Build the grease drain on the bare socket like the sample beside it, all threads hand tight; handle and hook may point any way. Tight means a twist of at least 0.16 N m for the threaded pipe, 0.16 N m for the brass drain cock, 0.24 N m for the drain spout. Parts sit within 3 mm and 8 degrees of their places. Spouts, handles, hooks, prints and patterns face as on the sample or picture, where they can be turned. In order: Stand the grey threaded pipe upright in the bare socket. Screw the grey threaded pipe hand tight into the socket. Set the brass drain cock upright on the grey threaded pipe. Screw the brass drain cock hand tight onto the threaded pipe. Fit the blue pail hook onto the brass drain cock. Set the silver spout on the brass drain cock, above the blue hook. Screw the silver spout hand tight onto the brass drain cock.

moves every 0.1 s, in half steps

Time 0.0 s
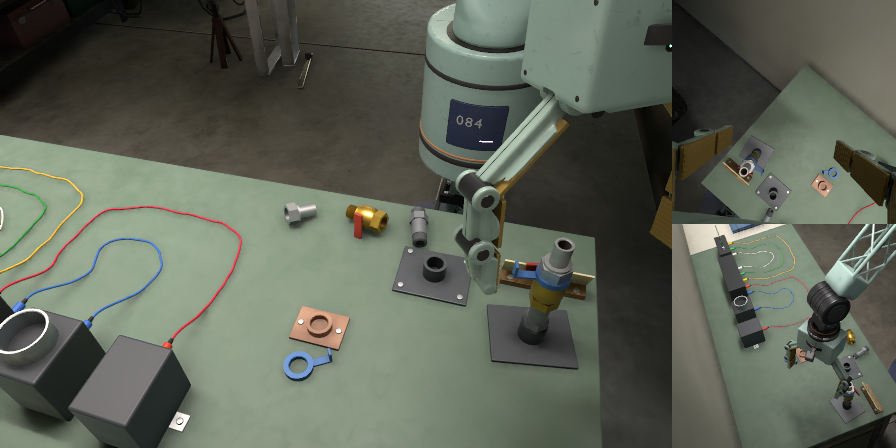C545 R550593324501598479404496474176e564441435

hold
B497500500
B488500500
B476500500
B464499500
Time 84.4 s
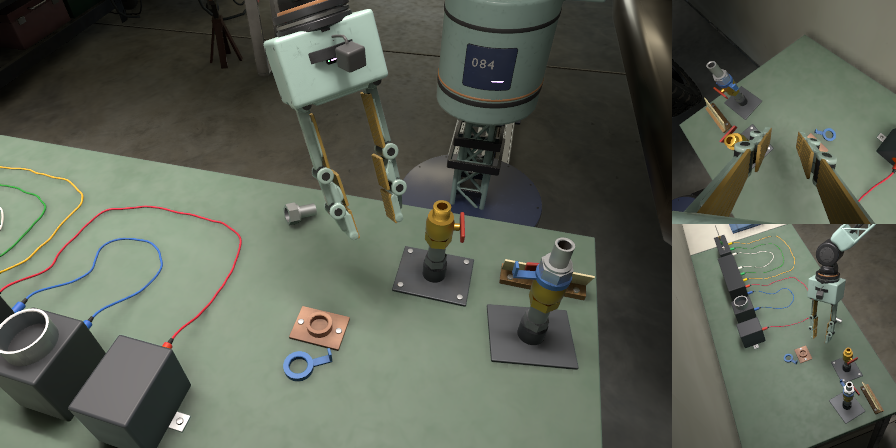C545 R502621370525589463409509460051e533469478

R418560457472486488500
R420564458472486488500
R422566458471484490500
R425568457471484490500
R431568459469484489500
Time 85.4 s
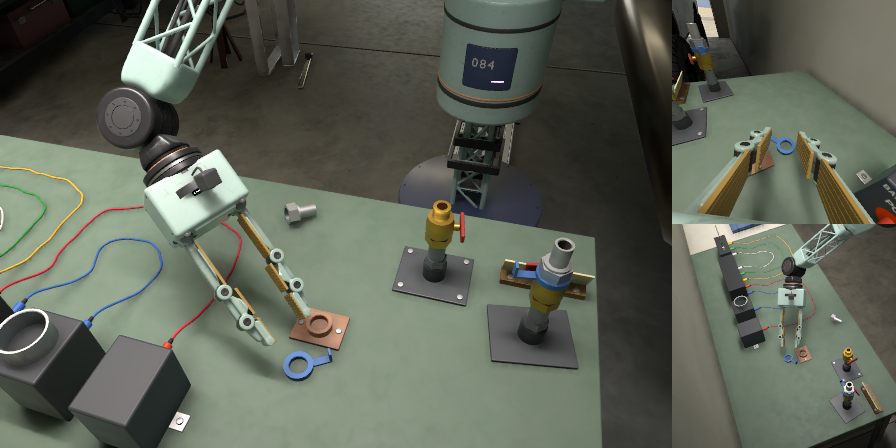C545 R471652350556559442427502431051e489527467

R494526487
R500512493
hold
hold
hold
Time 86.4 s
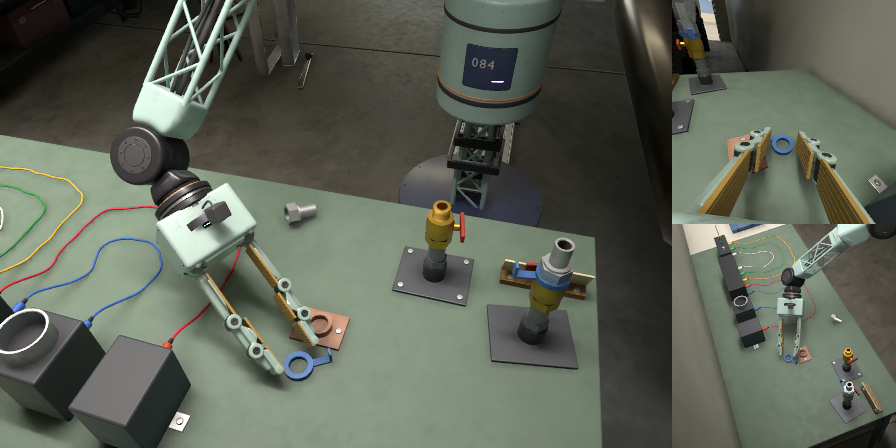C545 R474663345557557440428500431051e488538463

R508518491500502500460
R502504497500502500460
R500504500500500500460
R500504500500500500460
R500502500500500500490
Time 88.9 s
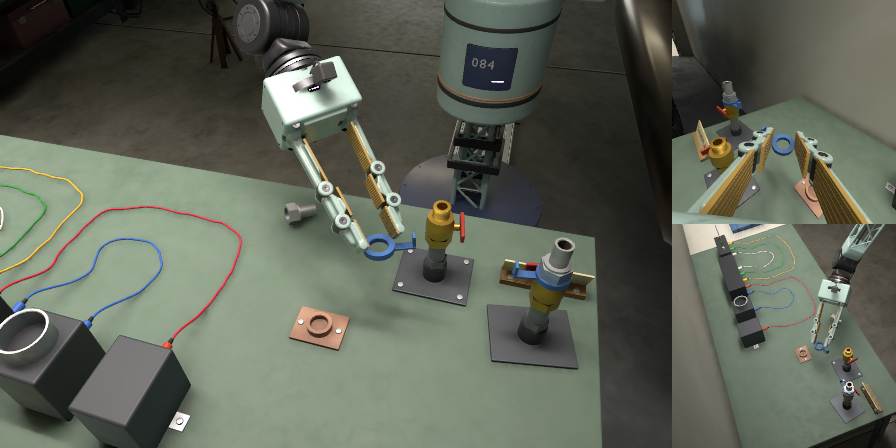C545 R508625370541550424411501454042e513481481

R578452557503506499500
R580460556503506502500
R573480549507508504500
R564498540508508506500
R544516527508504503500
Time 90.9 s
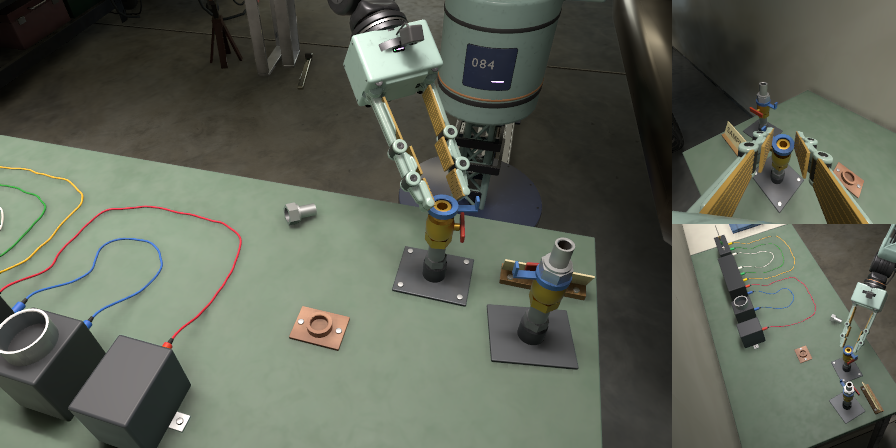C545 R530625386530556423407500463042e528467485

R500512500
R500512500
R500512500
R500510500
R500508500
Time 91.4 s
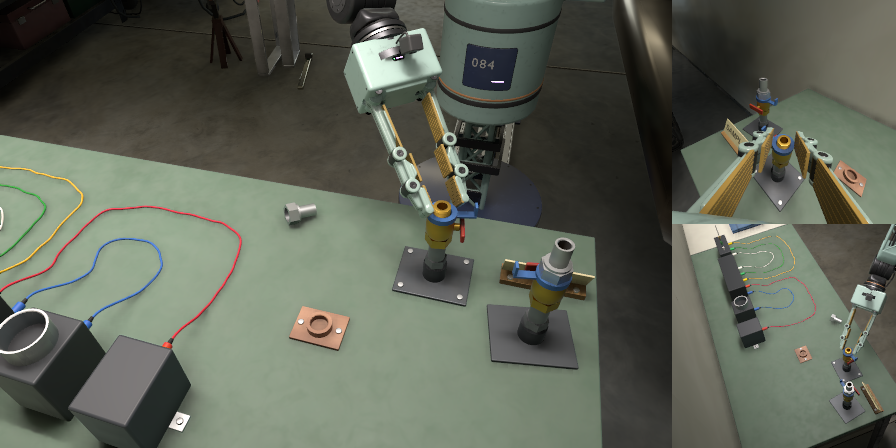C545 R530628386531556423407500463042e527469483

R500506500
hold
hold
R500502500502500501516
hold
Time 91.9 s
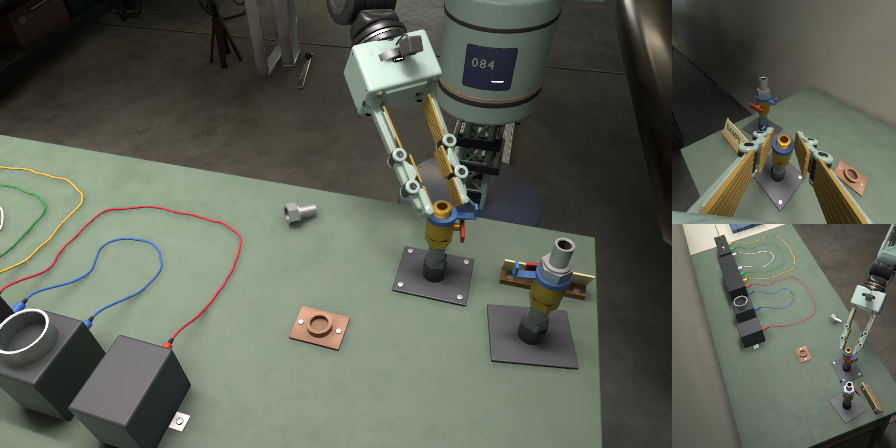C545 R530629386530556423407500463042e527470482

hold
hold
hold
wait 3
R496496502501498503500
R494494506503496507500
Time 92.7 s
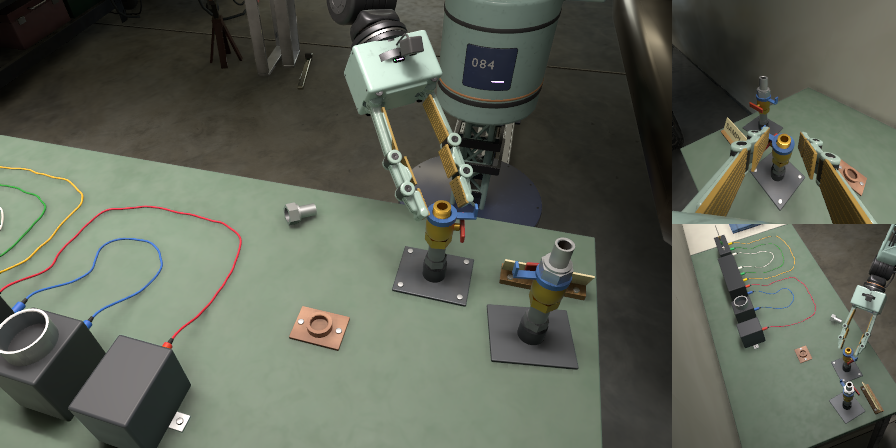C545 R530629387530557423407499463058e527469483

R492490512508490517500
R491490513511486524500
R488492514513484531500
R486496514514484533500
R486498514516484534500
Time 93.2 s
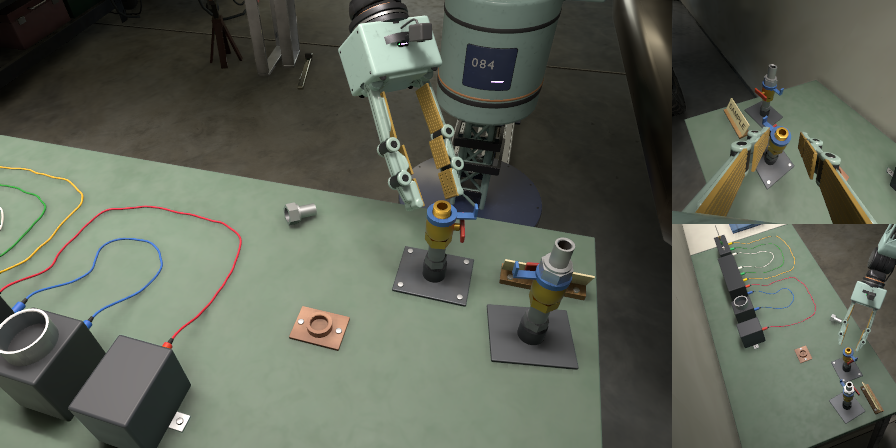C545 R527627390526569432414483451058e534462488

R484500516517484533500
R483504518517484533500
R479504520516484534500
R478506522516484534500
R477508523516486534500
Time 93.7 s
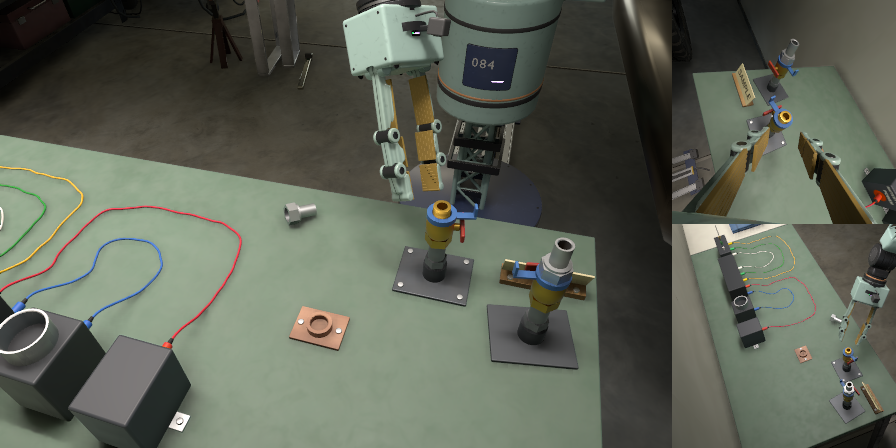C545 R522628395513582445431468435058e542455491

R474510524516486534500
R475510527517486533500
R472514527518486534500
R471516529518486534500
R471518529517486533500
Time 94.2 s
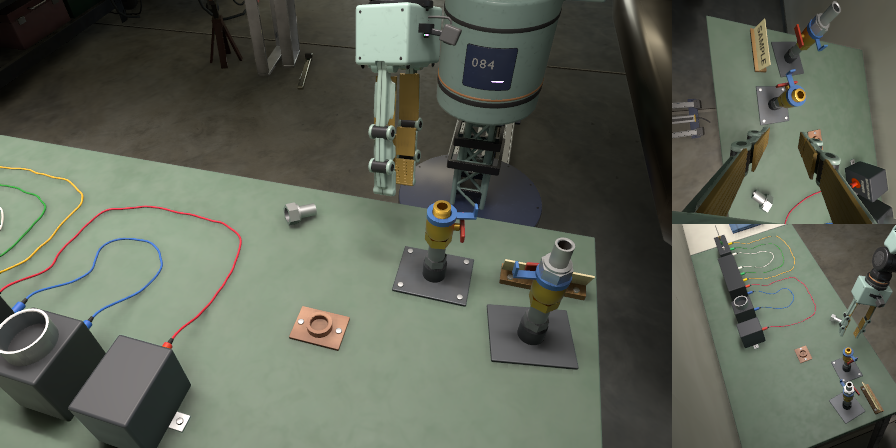C545 R515630402494590457452460422058e549453491

R469520532516486534500
R468522534517486536500
R471524533518486534500
R471528533518484534500
R469528535517484533500
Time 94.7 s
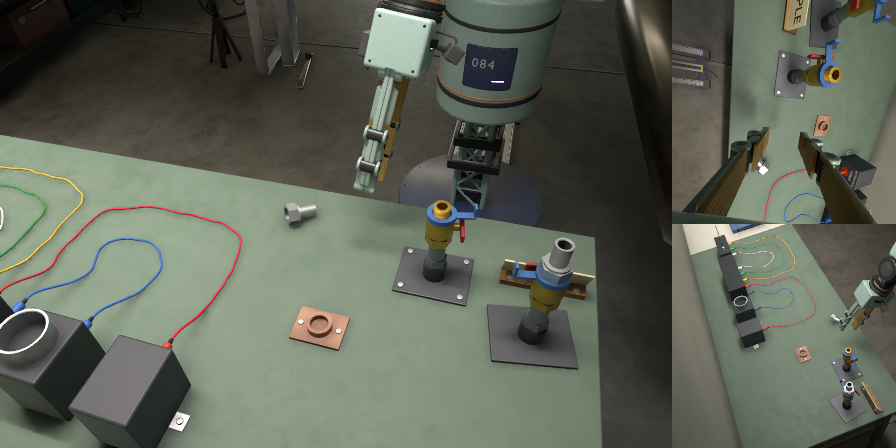C545 R506635410473591467476461411058e553454487

R471526533517484533500
R469524532517484533500
R470526531517484533500
R470528531518482531500
R471528529518482531500
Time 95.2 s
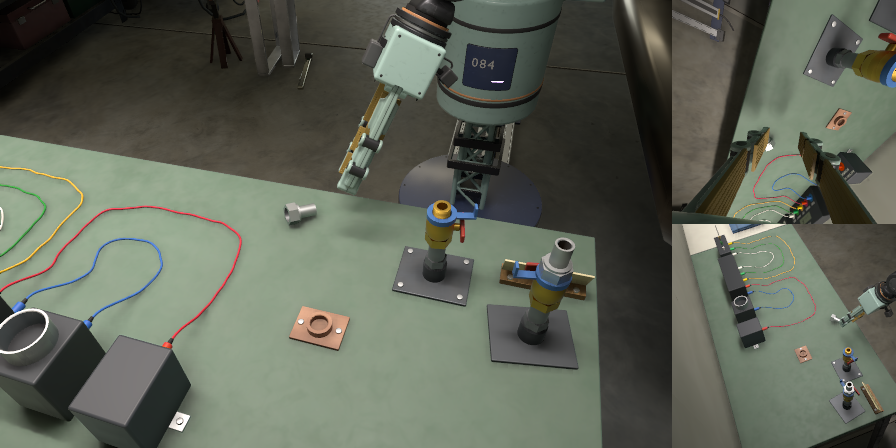C545 R498641417454585473502470404058e554460480

R471524526517482533500
R473526526515480532500
R474526524516478530500
R476528522516478530500
R478526519513478531482
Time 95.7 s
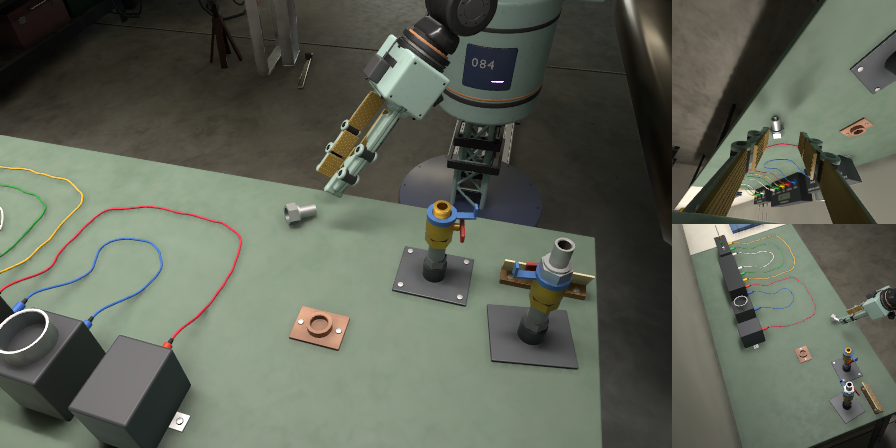C545 R490647423438574473527487404058e552469469

R477528516510478528500
R478530512509480526500
R481528507506488516500
R488520504
R493510503
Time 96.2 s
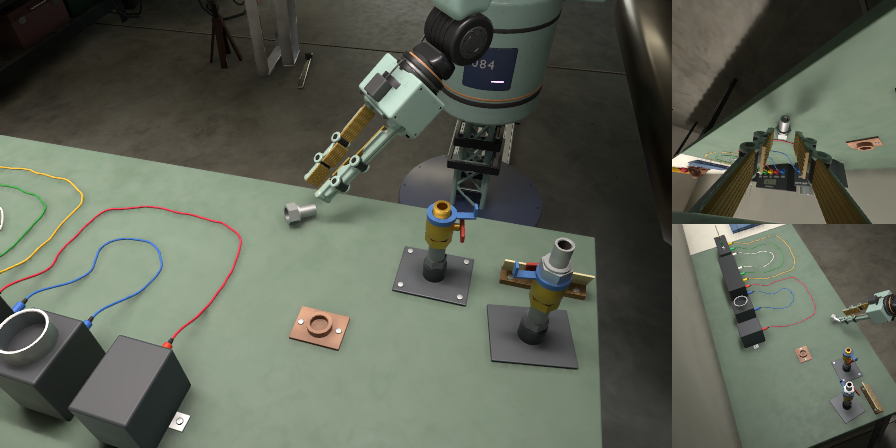C545 R485654426431564468541499409040e547481460

R498502499502500501500
R500500500
hold
R500502500
R492512497
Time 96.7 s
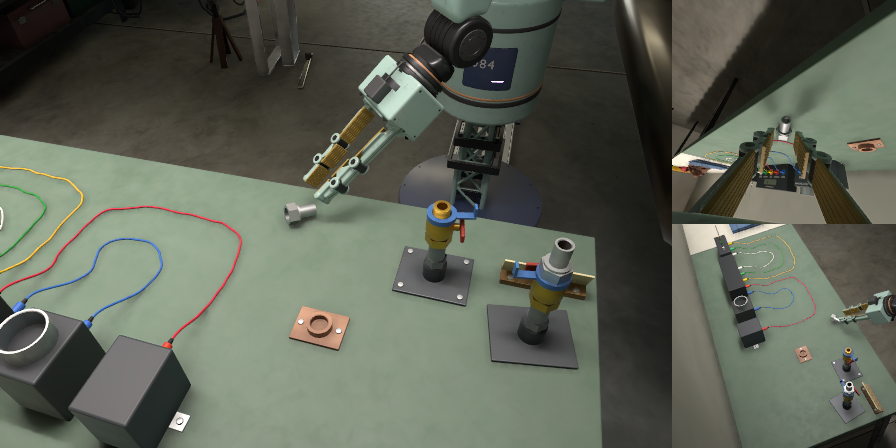C545 R485654426430564468541500409040e547482459

R487526494
R479540491
R477542492
R482534495
R492518494500500500460
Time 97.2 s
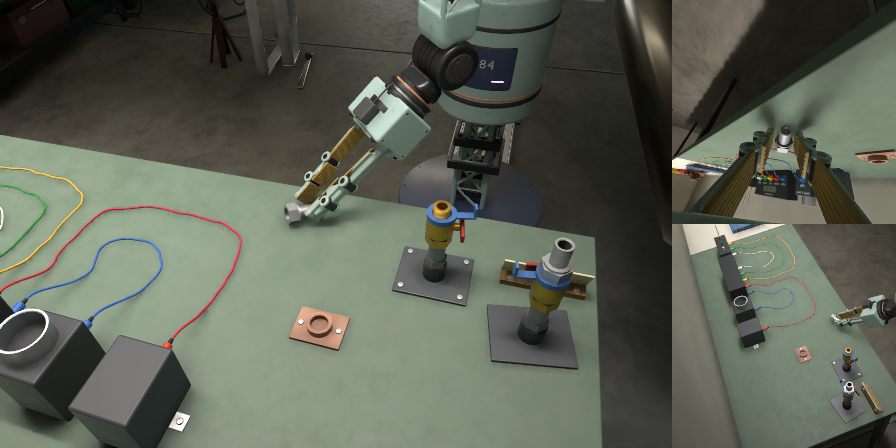C545 R480663424430564469541500409040e541490455

R499506497
R498504499
hold
hold
hold
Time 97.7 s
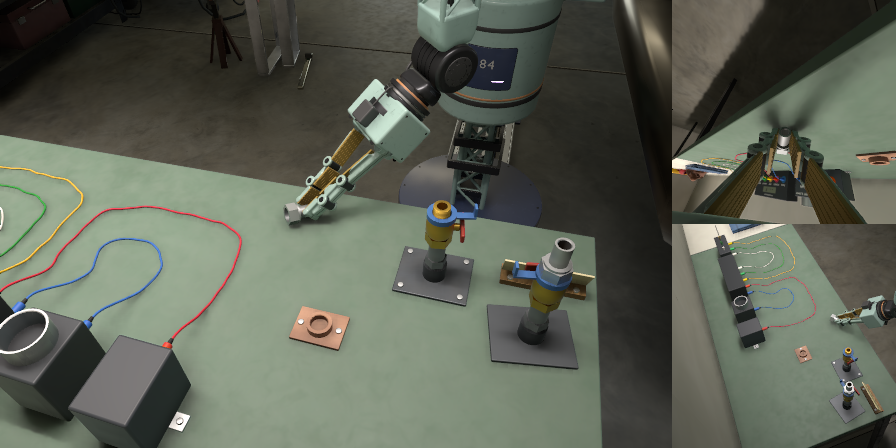C545 R480664424430564469541500409022e541491454

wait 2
R503494499498502496500
R505486496496506492500
R507476493493510486500
R512470489489516476500
R516464487487518469500
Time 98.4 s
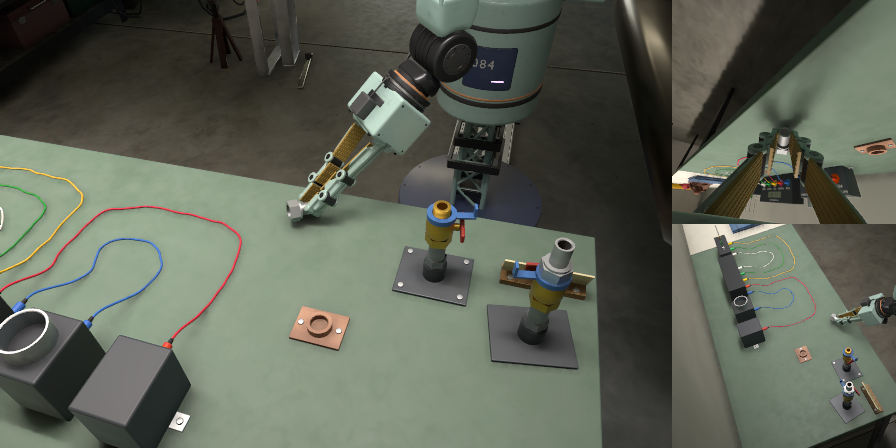C545 R481660422434569471533492406022e542484459

R519462482485518468500
R522460481486518467500
R526458479486518467500
R533454476486518467500
R538454472484516466500
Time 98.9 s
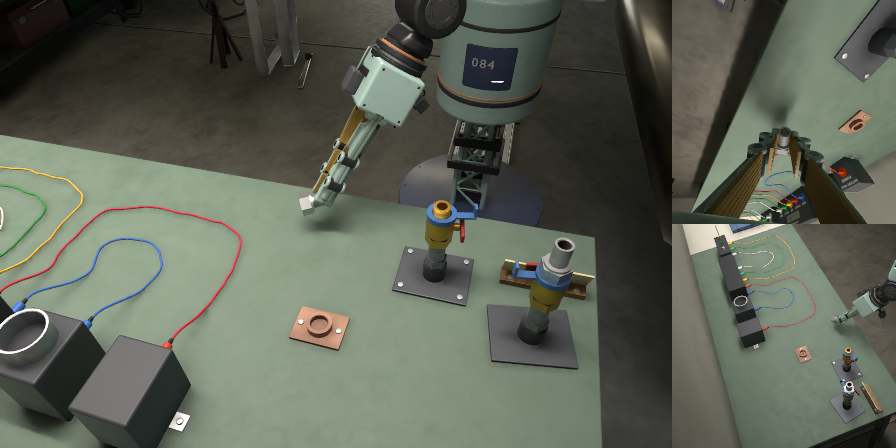C545 R488650417451583472511474404022e545467474

R540450469484514466500
R540450469484514466500
R544448467486514464500
R547446466486512464500
R547444462485512461500
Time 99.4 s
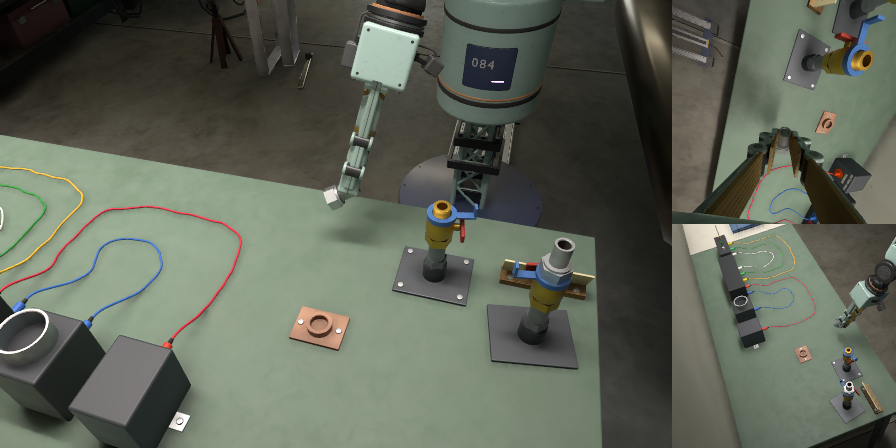C545 R500637409474590466488462408022e548456487

R547444462487510462500
R547444459488510461500
R547446459489508462500
R544450460491508460500
R543454464492508458500
